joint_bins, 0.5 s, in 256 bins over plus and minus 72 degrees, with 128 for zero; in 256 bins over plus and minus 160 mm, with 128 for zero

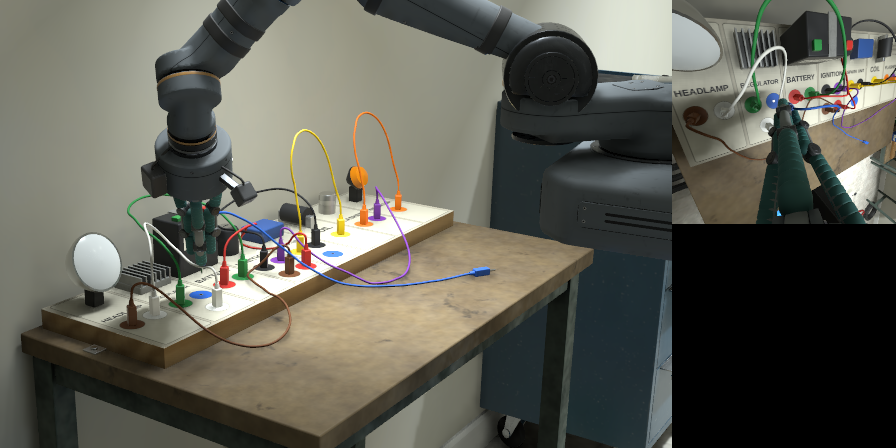R joints -46 26 57 83 -54 50 5, 650 145 105, 23 -39 -89, 49 -75 46, 14. Torso joints 877. Base. Camera -176 1340 585, 43 -85 -29, -89 -46 1

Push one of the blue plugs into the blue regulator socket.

127 131 131 131 123 122 135 1 128 128 128 128
